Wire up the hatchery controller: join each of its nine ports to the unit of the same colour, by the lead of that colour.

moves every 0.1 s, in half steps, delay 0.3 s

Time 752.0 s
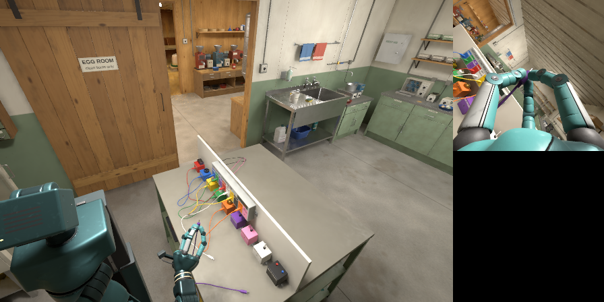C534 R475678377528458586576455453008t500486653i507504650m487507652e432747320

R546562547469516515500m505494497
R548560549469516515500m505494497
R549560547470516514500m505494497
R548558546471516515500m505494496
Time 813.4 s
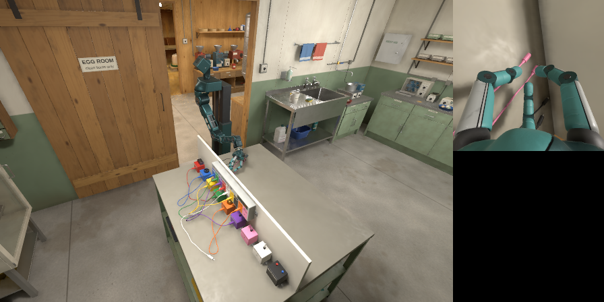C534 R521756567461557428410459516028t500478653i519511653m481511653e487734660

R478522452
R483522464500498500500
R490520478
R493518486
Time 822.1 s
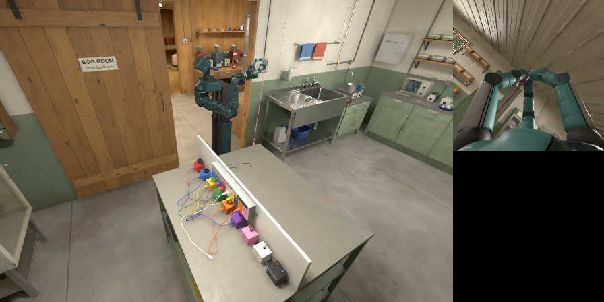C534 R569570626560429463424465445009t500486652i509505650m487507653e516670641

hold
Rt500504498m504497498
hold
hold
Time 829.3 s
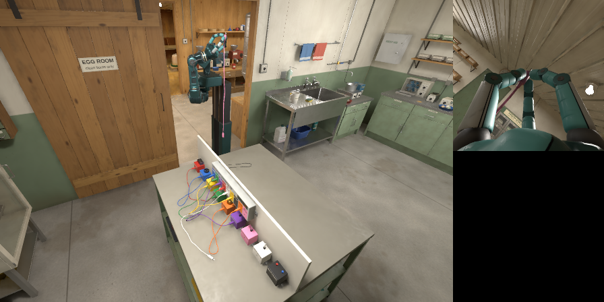C534 R498531593561429464426465443010t500486653i510505651m487507653e450629618

Rm504496497
Rm504496497
Rm504496498
Rm503496498
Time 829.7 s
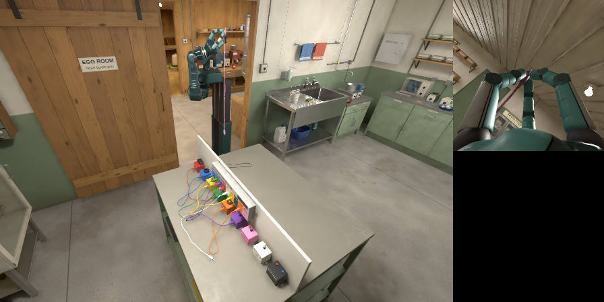C534 R498527593560429464426465443010t500486653i510505651m487507653e450627617

Rm503496498
Rm504496498
Rm504496498
Rm504496498 B504500500
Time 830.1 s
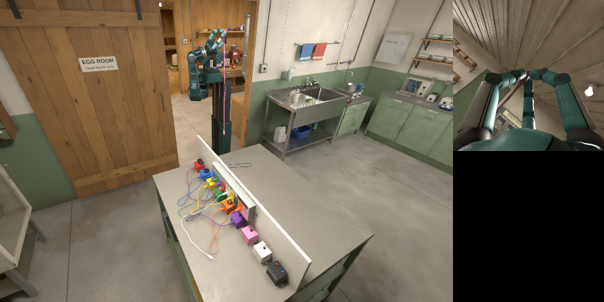C534 R498527593561429464426465443010t500486653i510505651m487507653e450626617

Rm504496498 B510500499
Rm504496498 B518500499
Rm504496498 B524500498
Rm504496498 B530500497
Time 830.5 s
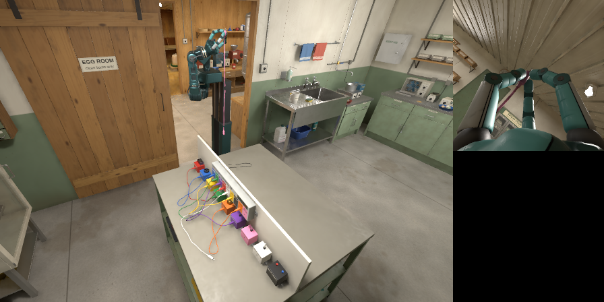C534 R498527593561429465426465443010t500486653i510505651m487507653e449626616

Rm504496498 B536500497
Rm504496498 B542500497
R497500500m504496498 B548500496
Rm504496498 B552500495
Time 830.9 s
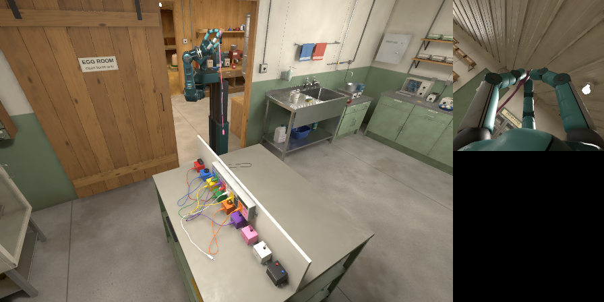C534 R487527587560429464425465443010t500486653i510505651m487507653e438626610

Rm504496498 B557500495
Rm504496498 B561500495
Rm504496498 B565500495
Rm504496498 B568500495
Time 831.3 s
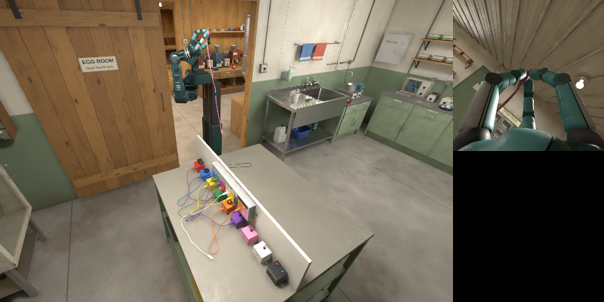C534 R468527577560429463425465444010t500486653i510505651m487507653e417627600

Rm504496498 B570499494
Rm504496498 B572499494
Rm504496498 B574500495
Rm504496498 B575500496
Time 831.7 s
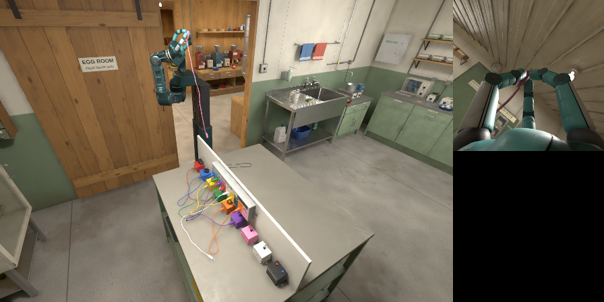C534 R442527563559429463424465445010t500486653i510505651m487507653e391627587

Rm504496498 B575499494
Rm504496497 B575499494
Rm504496497 B574500496
Rm503496498 B573500496
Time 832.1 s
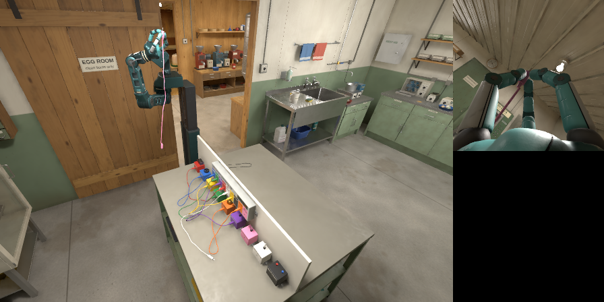C534 R411527548559429462423465447010t500486653i510505651m487507653e361627573

Rm503496498 B570500494
Rm503496498 B567499494
Rm503496498 B564500495
Rm503496498 B561500496
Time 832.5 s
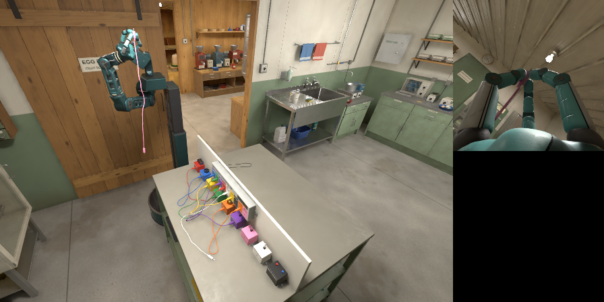C534 R381527533558429461422465448010t500486653i510505651m487507653e332626559

Rm503496498 B557500496
Rm504496498 B552500495
Rm504496498 B546500496
Rm503496498 B541500497
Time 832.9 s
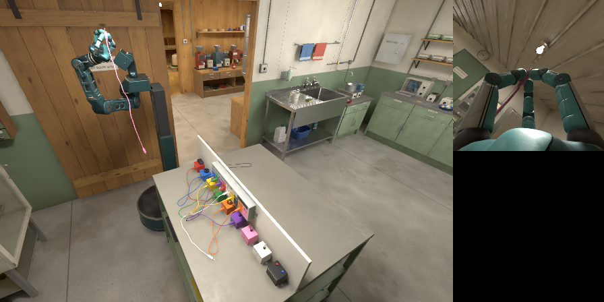C534 R355527521558429460421465449010t500486653i510505651m487507653e307626548

Rm503496498 B535500497
Rm504496498 B529500498
Rm504496498 B523500498
Rm503496498 B516500499
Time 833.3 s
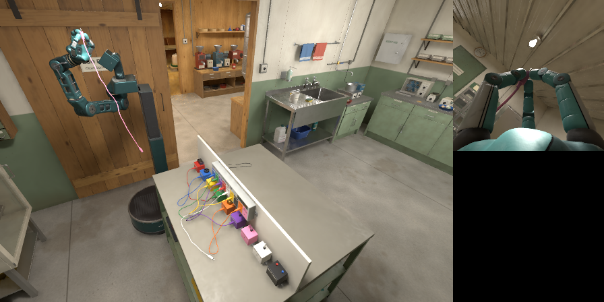C534 R337527513557429459421465450010t500486653i510505651m487507653e290626541

Rm503496498 B509500499
Rm504496498 B504500500
Rm504496498 B503500504
Rm503496498 B505500511
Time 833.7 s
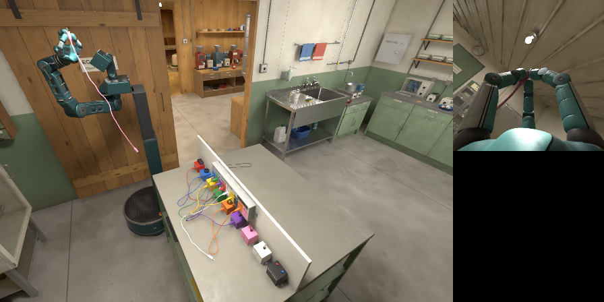C534 R328527509557429459421465450010t500486653i510505651m487507653e283626538

Rm503496498 B508500519
Rm504496498 B512500526
R495500496m504496498 B515500532
Rm503496498 B519500538
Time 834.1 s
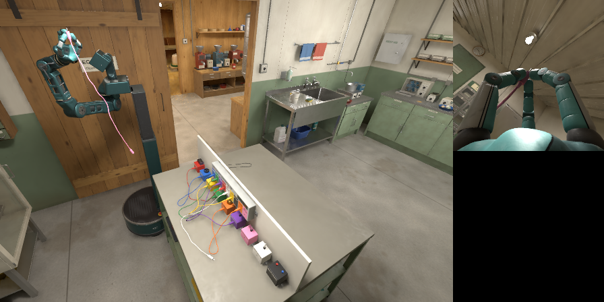C534 R329527509558429460421465449010t500486653i510505651m487507653e283626537

Rm503496498 B522501544
R502500501m504496498 B524501550
Rm504496498 B527501554
Rm503496498 B529501559
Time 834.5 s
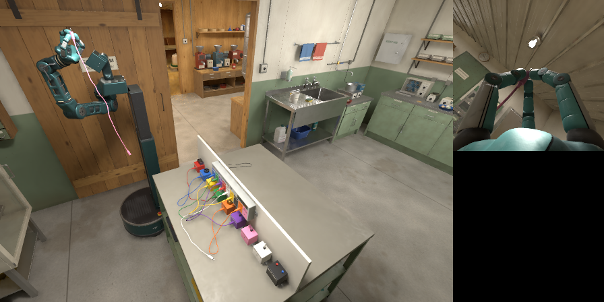C534 R335527508561429466427465441010t500486653i510505651m487507653e287626530

R500500497500498500500m503496498 B532502565
Rm503496498 B534502570
Rm504496498 B537502573
Rm504496498 B538503576
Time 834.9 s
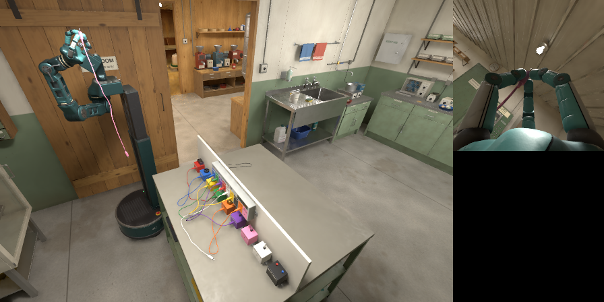C534 R344527508566429477438465430010t500486653i510505651m487507653e294626521

Rm503496498 B539503580
Rm503496498 B540503582
Rm504496498 B541503583
Rm504496498 B542504585
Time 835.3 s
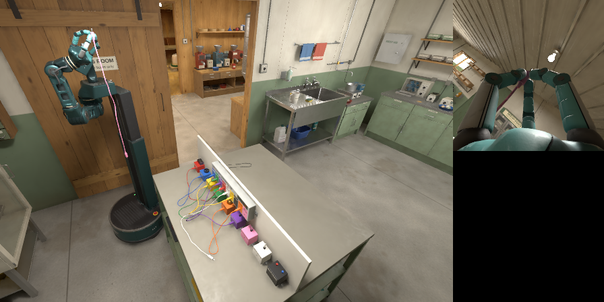C534 R357527510570429492455465418010t500486653i510505651m487507653e305626512

Rm504496498 B543504586
Rm503496498 B544504586
Rm503496498 B543504585
Rm503496498 B542504585
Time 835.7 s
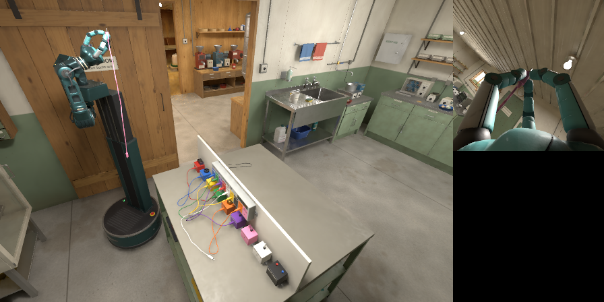C534 R370527515569429510477465409010t500486653i510505651m487507653e319626504

Rm504496498 B542504583
Rm504496498 B541504581
Rm503496498 B540503578
Rm503496498 B539503576
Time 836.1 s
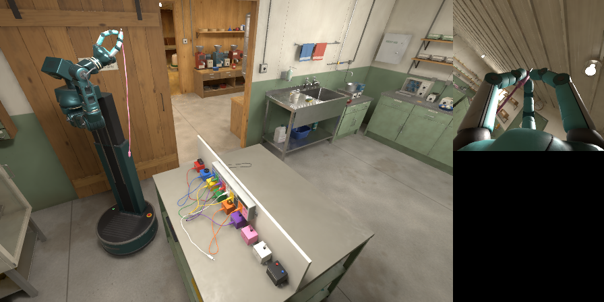C534 R381527524565429527501465406010t500486653i510505651m487507653e335626500

Rm504496498 B537503574
Rm504496498 B535503571
Rm504496498 B533503565
Rm503496498 B530503560
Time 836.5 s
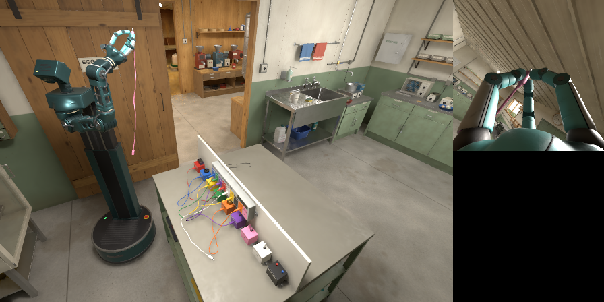C534 R388527532558429540520465408010t500486653i510505651m487507653e346626500

Rm503496498 B528502556
Rm504496498 B525502549
R497500500m504496498 B523502545
Rm504496498 B520502540
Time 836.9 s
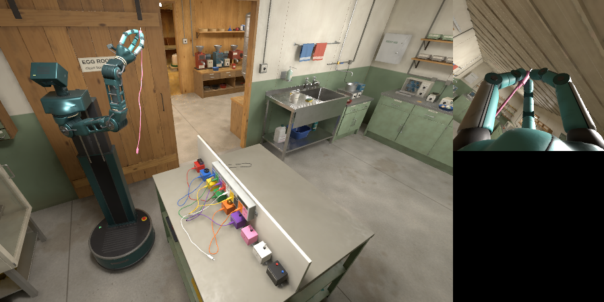C534 R394527543548429551539465415010t500486653i510505651m487507653e359626502

Rm504496498 B517502533
Rm503496498 B513501526
Rm503496498 B510501520
Rm504496498 B507501515
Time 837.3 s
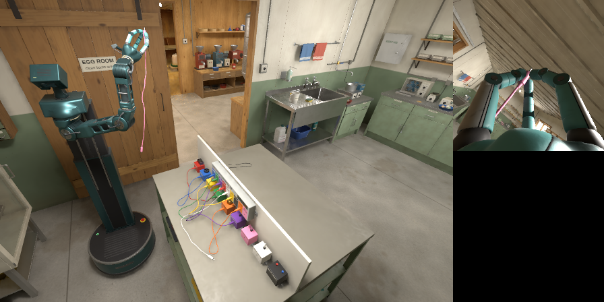C534 R396527550540429558551465421010t500486653i510505651m487507653e369626505

R497498500m504496498 B504501509
R498498499500502500500m504496498
Rm504496498
Rm504496498
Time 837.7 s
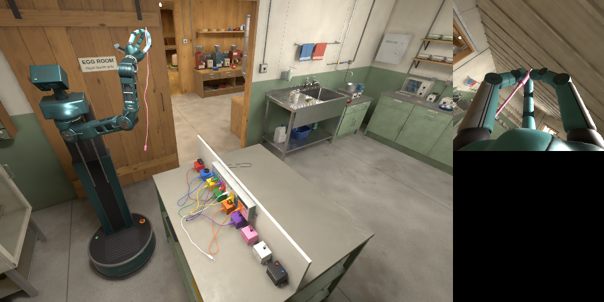C534 R397527553537429560555465424010t500486653i510505651m487507653e371626506

Rm504496498
Rm504496498
Rm504496498
Rm504496497
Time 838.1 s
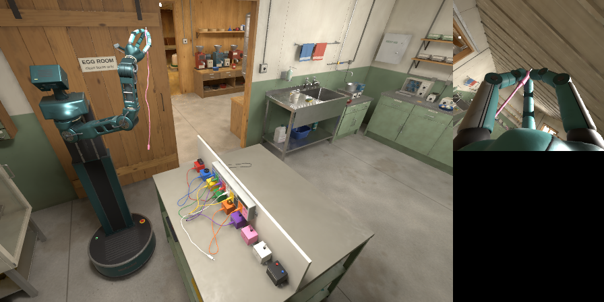C534 R397527553537429559555465424010t500486653i510505651m487507653e371626506

Rm504496497
Rm503496498
Rm503496498
Rm503496498 B500500500
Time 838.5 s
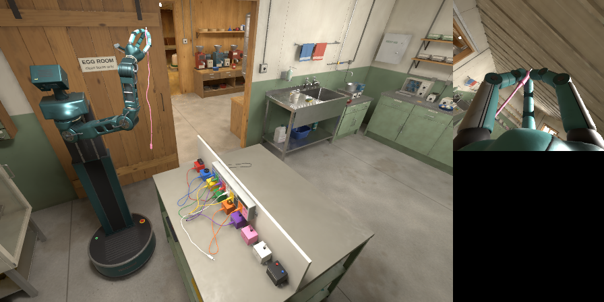C534 R397527553537429559555465424010t500486653i510505651m487507653e371626506

Rm503496498
Rm503496498
Rm503496498
Rm503496498 B501500500
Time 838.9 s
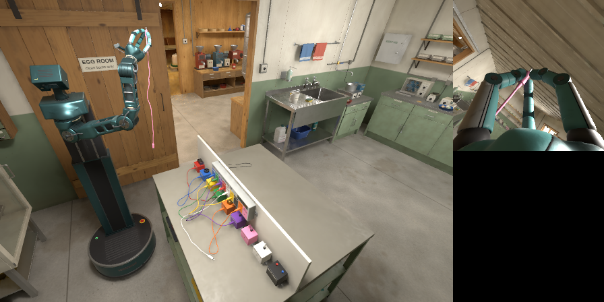C534 R397527553537429559555465424010t500486653i510505651m487507653e371626506

Rm503496498 B504500500
Rm503496498 B509500500
Rm503496498 B514500499
Rm503496498 B519500497
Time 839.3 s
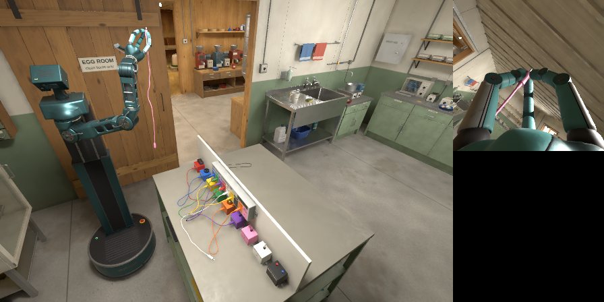C534 R397527554537429560555465424010t500486653i510505651m487507653e372626506

Rm503496498 B524500495
Rm503496498 B529500495
Rm503496498 B533499494
Rm503496498 B537499494
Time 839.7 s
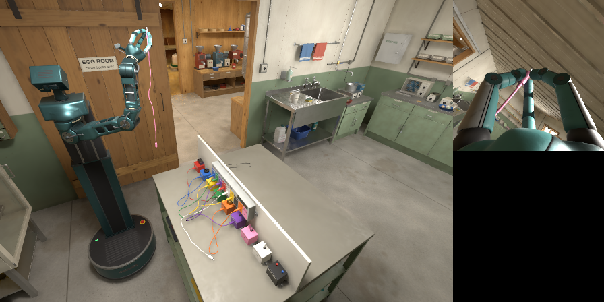C534 R400527550537429560556465425010t500486653i510505651m487507653e376626501

Rm503496498 B542499495
Rm503496498 B546499497
Rm503496498 B550499497
Rm503496498 B554499498
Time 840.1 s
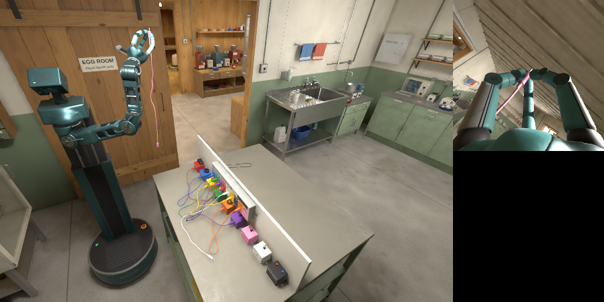C534 R407527537537429560556465425010t500486653i510505651m487507653e383626487

Rm503496498 B558499499
Rm503496498 B561499500
Rm503496498 B564499500
Rm503496498 B566499501
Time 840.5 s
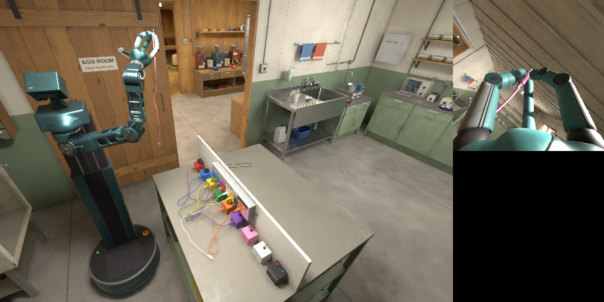C534 R418527517537429560556465425010t500486653i510505651m487507653e394626467

Rm503496498 B568499502
Rm503496498 B571499503
Rm503496498 B573499504
Rm503496498 B574499505
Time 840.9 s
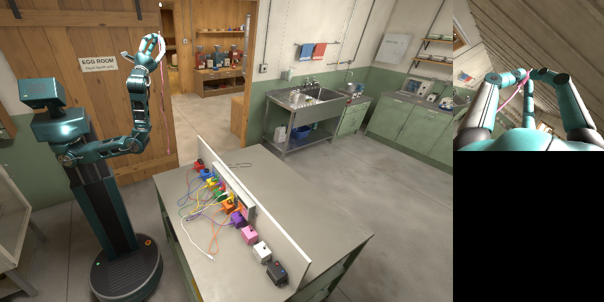C534 R431527493537429560556465425010t500486653i510505651m487507653e407626442

Rm503496498 B575500505
Rm503496498 B577500505
Rm503496498 B577500503
Rm503496498 B577499502
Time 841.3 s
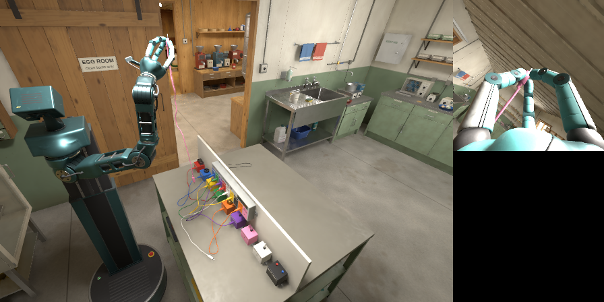C534 R446527466536429560556465425010t500486652i510505651m487507653e423626416

Rm503496498 B576500502
Rm503496498 B576500504
Rm503496498 B576500503
Rm503496498 B574500502
